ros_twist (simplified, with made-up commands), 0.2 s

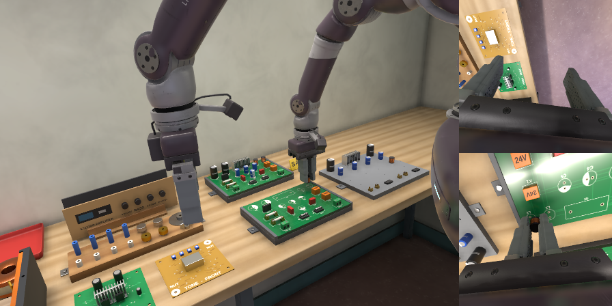R 438 -309 47, -1 0 -100, 63 77 0, 15. L 494 178 235, 0 0 -100, -59 81 0, 94. Base. Camera 205 538 482, 47 -81 -36, -88 -46 -11

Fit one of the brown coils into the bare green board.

right_twist: {linear: {x: 0.047, y: 0.050, z: -0.032}, angular: {x: 0.00, y: -0.03, z: 0.21}}
right_gripper: {position: 0.000}
left_twist: {linear: {x: 0.000, y: 0.000, z: 0.000}, angular: {x: 0.00, y: 0.00, z: 0.00}}
left_gripper: {position: 0.094}
cmd_vel: {linear: {x: 0.000, y: 0.000}, angular: {z: 0.00}}
